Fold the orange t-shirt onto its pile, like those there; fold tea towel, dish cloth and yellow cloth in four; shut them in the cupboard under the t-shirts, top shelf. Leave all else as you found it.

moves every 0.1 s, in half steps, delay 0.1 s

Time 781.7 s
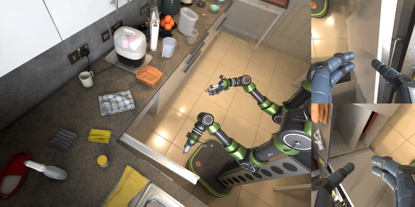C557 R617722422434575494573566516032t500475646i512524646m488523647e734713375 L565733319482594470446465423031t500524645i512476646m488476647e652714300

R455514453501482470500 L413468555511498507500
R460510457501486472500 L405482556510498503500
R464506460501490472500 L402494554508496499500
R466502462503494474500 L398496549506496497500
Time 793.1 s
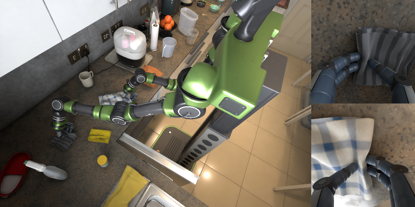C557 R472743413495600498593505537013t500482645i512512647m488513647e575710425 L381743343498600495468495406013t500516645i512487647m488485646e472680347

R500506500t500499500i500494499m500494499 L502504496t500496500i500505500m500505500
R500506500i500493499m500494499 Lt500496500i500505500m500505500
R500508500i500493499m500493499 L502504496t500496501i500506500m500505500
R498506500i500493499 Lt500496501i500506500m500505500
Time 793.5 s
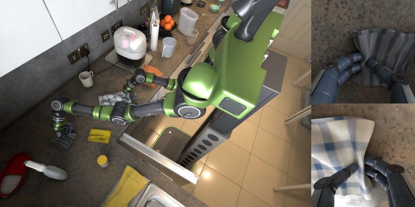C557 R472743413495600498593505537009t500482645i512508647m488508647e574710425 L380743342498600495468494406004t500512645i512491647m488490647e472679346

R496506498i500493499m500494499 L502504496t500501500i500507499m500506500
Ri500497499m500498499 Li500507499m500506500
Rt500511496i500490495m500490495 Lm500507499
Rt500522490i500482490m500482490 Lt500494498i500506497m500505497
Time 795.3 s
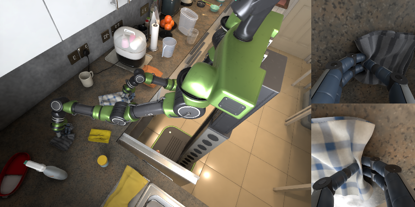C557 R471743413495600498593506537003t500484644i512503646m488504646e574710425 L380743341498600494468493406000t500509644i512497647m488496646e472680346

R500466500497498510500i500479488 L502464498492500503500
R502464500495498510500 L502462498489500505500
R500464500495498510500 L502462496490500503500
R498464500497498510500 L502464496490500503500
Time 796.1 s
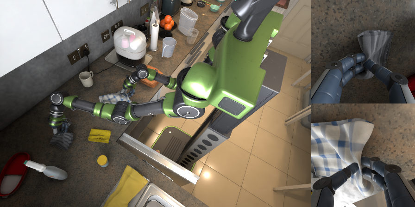C557 R469731412484598493590517539002t500484644i512503646m488503646e575711426 L380731340494598482468481407000t500509644i512497647m488496646e474681348

R502486500498500504500 L504486500498500502500
L502492500
hold
hold
hold
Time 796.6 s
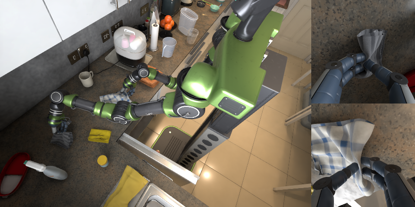C557 R469729412482598492590520539002t500484644i512503646m488503646e575711426 L380729340494598481468480408000t500509644i512497647m488496646e474681349

hold
hold
L506496501
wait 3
R498490500498498504500 L504486498496500504500
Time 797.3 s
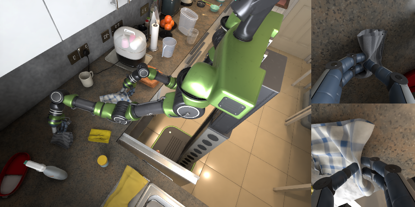C557 R469729412482598492590520539002t500484644i512503646m488503646e575711426 L380729340493598481468480407000t500509644i512497647m488496646e474681348

R494478499497498508500 L506470499493500507500
R486460498493496513500 L506448501491502511500
R484446498490496519500 L508434501487504513500
R482436498489496523500 L510428499485506510500
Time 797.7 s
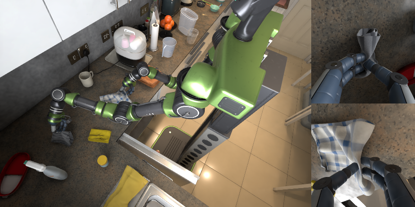C557 R467725412477597489588525539002t500484644i512503646m488503646e575710426 L380723340489597477468474409000t500509644i512497647m488496646e476683349

R486432500489496527500 L510434497485508504500
R492430499489498529500 L510446497488510499500
R498434500487500529500 L510460499490512495500
R502436500489502529500 L520472504492518495500
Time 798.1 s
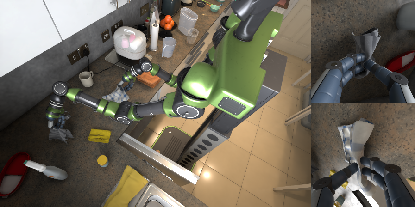C557 R464713411462591482582542539002t500484644i512503645m488503645e575711427 L381712339485594470464466413000t500509644i512497647m488496646e478685350

R504440500491502527500 L531480509492524499500
R506446501493502525500 L541486515494528503500
R508452501494502521500 L544490517493528505500
R508458501494504519500 L544492521495528508500
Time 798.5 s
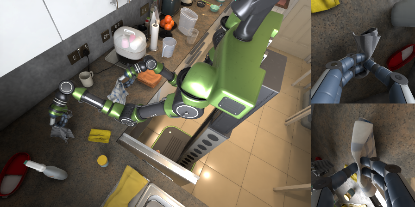C557 R464702411448583478575556535002t500483644i512502645m488503645e579712427 L386709341481593468452463420000t500509644i512497647m488496646e483690350

R506462501494504517500 L544494521493528507500
R506464501494504517500 L546494521493530507500
R506468501494502515500 L548494523493530507500
R508470501494504515500 L548494523491530507500
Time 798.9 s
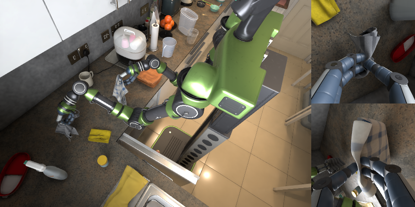C557 R464695411439576476569565531002t500483644i512502645m488503645e582712427 L393708344471591469440458432000t500509644i512497647m488497646e494698349

R506472501492504517500 L548496523491528507500
R506472501492504517500 L548498525491528507500
R506476501492504517500m500480489 L550498526491528507500
R506478501490504515500 L550498526491528509500
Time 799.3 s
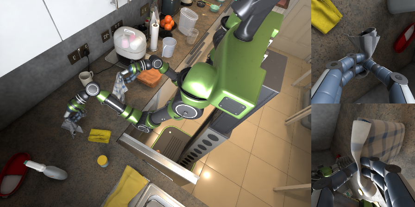C557 R465690411431568475563573527002t500483644i512502645m488502645e585713427 L401708349462588470432452445000t500509644i512497647m488497646e505705348

R508482501488504517500 L551498526493528509500
R510484503490506519500 L551498526493528509500
R512488503489506523500 L553498526495530510500i500522487
R512488503493506525500 L553498526495530510500
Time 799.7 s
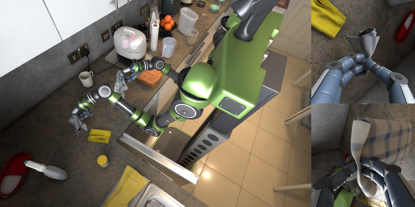C557 R465687411424559473555581520002t500483644i512502645m488502645e590714427 L410707354452584474426445461000t500509644i512497647m488497646e518710345

R514490502495506528500 L551498526495528510500
R514490504497510530500 L548500525495526508500
R516492504497512530500 L546500523495524508500
R516494504497514528500 L544500523497524508500
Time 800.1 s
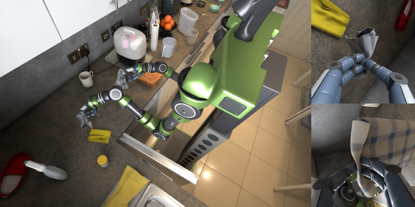C557 R467685412414544475542590515002t500483644i512502645m488502645e599715427 L418707358444580480424440475000t500509644i512497647m488497646e530713340

R518494504497518526500 L544500523497524508500
R518494504497520524500 L542500521497522508500
R518494504498524520500 L542502523497522506500
R517496506496526516500 L542502523499522506500
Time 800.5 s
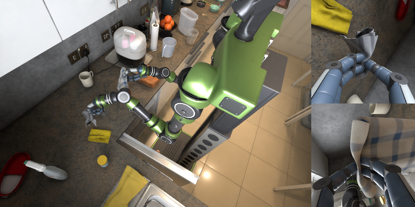C557 R470684413406530484529595510002t500483644i512502645m488502645e607715427 L425708363438577487424437487000t500509644i512497647m488497646e540715336

R518494504496528514500 L542502523499522506500
R518492502497528510500 L542500521501522506500
R518492502496530504500 L540500520501520506500
R516494504494530497500 L538500520501520506500
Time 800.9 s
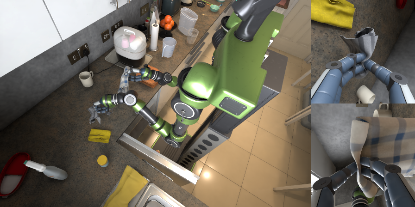C557 R472683414403523500523597503002t500483644i512502645m488502645e611714428 L432708367434575495425434498000t500509644i512497647m488497646e548715331

R516496504495530493500 L536502520501518506500
R516496504495528489500 L536502520502518504500
R516498504495526487500 L534502518502516504500
R514498504497522488500 L529500513502514502500
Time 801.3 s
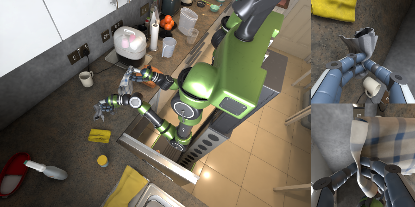C557 R475682416405527516527596495002t500483644i512502645m488502645e610715429 L438708371432573503427431506000t500509644i512497647m488497646e556714326

R510498501497516490500 L521502510502510502500
L513500506
R504498500
hold
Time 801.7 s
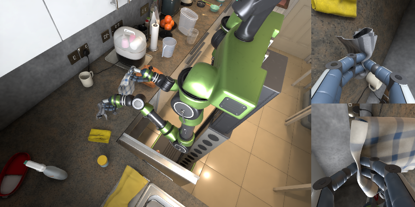C557 R476683416409533524532594491002t500483644i512502645m488502645e607715428 L442709372431572508429431509000t500509644i512497647m488497646e560713323

R502498500500500500500
hold
hold
hold
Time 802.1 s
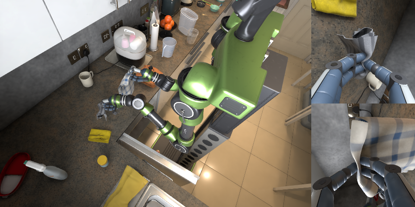C557 R476683416409534524532594491002t500483644i512502645m488502645e607715428 L442709373431572508429431509000t500509644i512497647m488497646e560713323

hold
R504498498
L502500500
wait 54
B497499500
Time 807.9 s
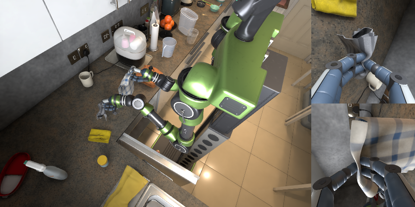C557 R476682416409534524532594491002t500483644i512502645m488502645e607715428 L442709373431572508429431509000t500509644i512497647m488497646e560713323

B488495500
R504496498 B476489500
B464483500
B454479499
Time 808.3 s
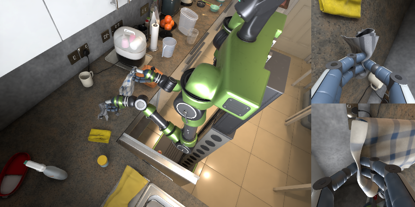C557 R482683415409534524533594491002t500483644i512502645m488502645e613715427 L447710372431572508428431509000t500509644i512497647m488497646e565713322

B447476499
R506498501 B443474499
B443474500
B447475500
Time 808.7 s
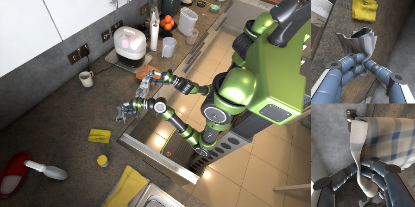C557 R509682412409533524532594491002t500483644i512502645m488502645e636715424 L475709368431572508429430509000t500509644i512497647m488497646e589713319

B453478500
B461482499
B472488499
B485493500
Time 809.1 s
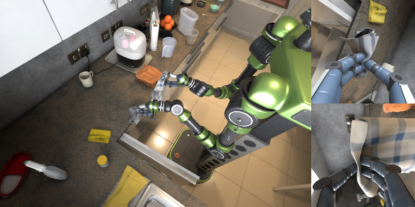C557 R530682409409533524532594491002t500483644i512502645m488502645e659715421 L496708366431572508429430509000t500509644i512497647m488497646e611713316

hold
hold
hold
hold
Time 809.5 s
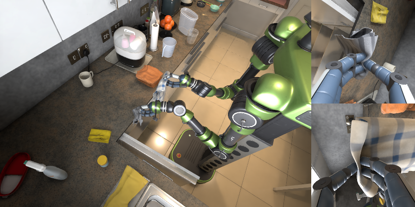C557 R531682409409534524532594491002t500483644i512502645m488502645e663715420 L497709366431572508429431509000t500509644i512497647m488497646e615713316

hold
hold
hold
hold
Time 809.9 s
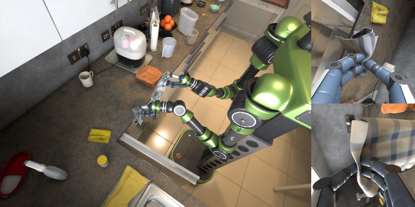C557 R532682409409533524532594491002t500483644i512502645m488502645e663715421 L497709366431572508429430509000t500509644i512497647m488497646e615713316

hold
hold
hold
hold
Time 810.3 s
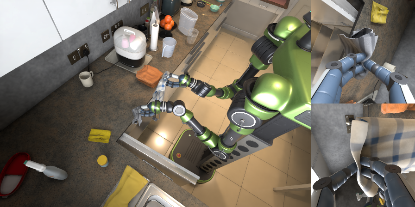C557 R531682409409534524532594491002t500483644i512502645m488502645e663715421 L497709366431572508429431509000t500509644i512497647m488497646e615713316

hold
hold
hold
hold
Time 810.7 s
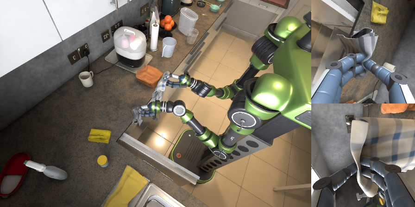C557 R532682409409533524532594491002t500483644i512502645m488502645e663715421 L497709366431572508429431509000t500509644i512497647m488497646e615713316

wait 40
R508498505500502500500 L508498501
R513498513500506500500 L514498504500502498500
R522498523500510500500 L523498507501504494500
R529498531500514502500 L529500509499506492500
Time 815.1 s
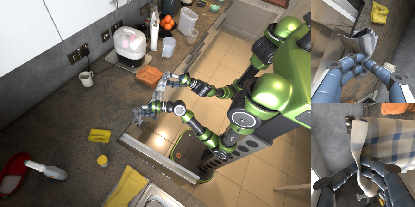C557 R532682410409534525532594491002t500483644i512502645m488502645e663715421 L498709366431572508428431509000t500509644i512497647m488497646e615713315

R532498536500516502500 L533500510499508492500
R532498538500516502500 L535500510499508492500
R532498538500516500500 L535498508499508492500
R532500538502516500500 L535498510499508490500
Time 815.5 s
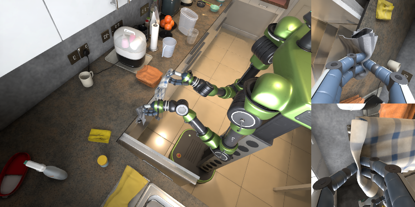C557 R537682416412533533531594488002t500483644i512502645m488502645e667714422 L503709368435576510426434513000t500509644i512497647m488497646e617712314

R532498536502516502500 L535498510499508490500
R532498536500516502500 L533500510499508490500
R527498529500514502500 L527500507499508494500
R520498522500512500500 L522500504498506496500
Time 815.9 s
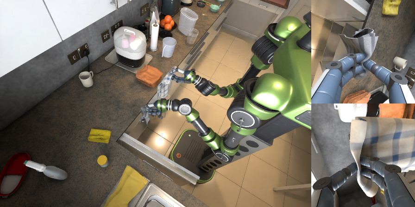C557 R543682423415532541529595486002t500483644i512502645m488502645e671714423 L509709370440579513422439517000t500509644i512497647m488497646e618712312

R511498511
L506498501500502498500
hold
hold
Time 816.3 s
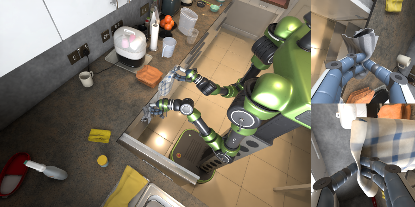C557 R545682426417533546528595484002t500483644i512502645m488502645e672714423 L512709370443581514422441519000t500509644i512497647m488497646e619712311

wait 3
R502500500
hold
hold
R502498500
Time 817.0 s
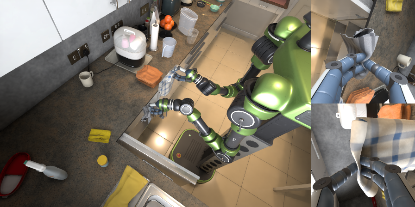C557 R545682426417533546529595484002t500483644i512502645m488502645e672714423 L511709370443581514422441519000t500509644i512497647m488497646e619712311

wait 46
R502502500 L502502500
R502508500e500508500 L502508500e498508500
R502516500e500518500 L502516500e498518500
R502524498e498528500 L502524500e498528500
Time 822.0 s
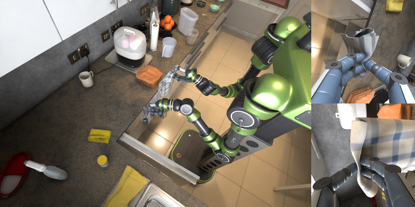C557 R545683426417533546528595484002t500483644i512502645m488502645e672714423 L512710370443581514422441519000t500509644i512497647m488497646e619712311

R500530498e498534500 L502530500e498534500
R500540498e500542500 L502538500e498542500
R502548500e500548500 L502548498e500548500
R502556500e504552500 L502556498e502552498
